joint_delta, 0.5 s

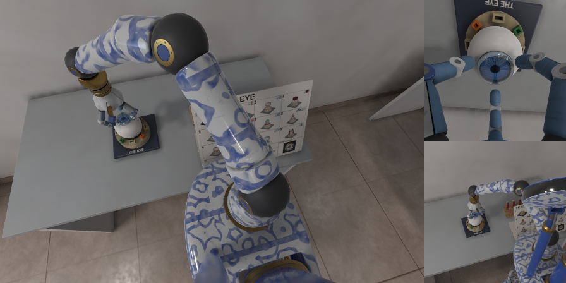R joints -21 45 31 81 -25 59 -9, 476 355 150, 2 1 -100, 40 91 2, 63, tips 0 -39 141, 34 19 141, -35 20 141. Torso joints 578. Base. Head -15 64. Camera 0 135 761, 42 -11 -90, -26 -97 0

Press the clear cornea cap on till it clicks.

R504474510482515542489499t500500500i500500500m500500500 B500500500 E500500
